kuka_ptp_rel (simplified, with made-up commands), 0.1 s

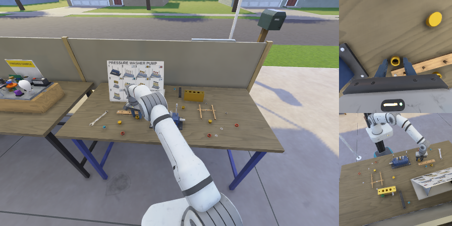R joints -19 66 49 0 65 -131, 752 237 19, 0 0 -100, 50 87 0, 43. Torso joints 465. Base. Camera 5 135 703, 73 -13 -67, -18 -98 0

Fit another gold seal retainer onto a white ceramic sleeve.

GRIP(3.1)
